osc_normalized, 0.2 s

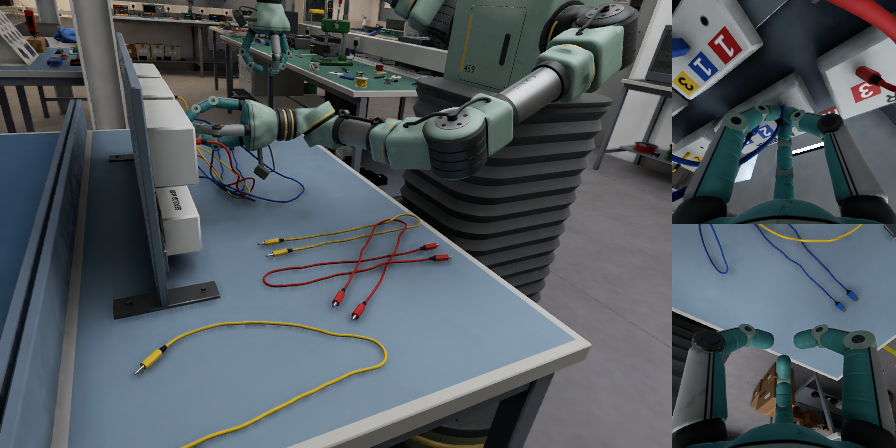R 522 -257 230, 0 0 -100, 1 -100 0, 26, tips 0 -21 132, 18 10 133, -18 10 133. L 736 -21 175, 99 -10 0, 10 99 4, 6, tips 0 7 146, 11 -7 147, -11 -5 146. Base. Camera 840 760 384, -41 -79 -46, -90 43 8

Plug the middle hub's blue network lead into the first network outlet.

[0.000, 0.000, 0.000, 0.000, 0.000, 0.000, 0.64, 0.000, 0.000, 0.000, 0.000, 0.000, 0.000, 0.000, 0.000, 0.000, 0.000, 0.000, 0.000, 0.000, 0.000, 0.000, 0.88, 0.000, 0.125, 0.037, 0.119, -0.069, 0.056, -0.119, -0.069, 0.056, 0.000, 0.000, 0.000]
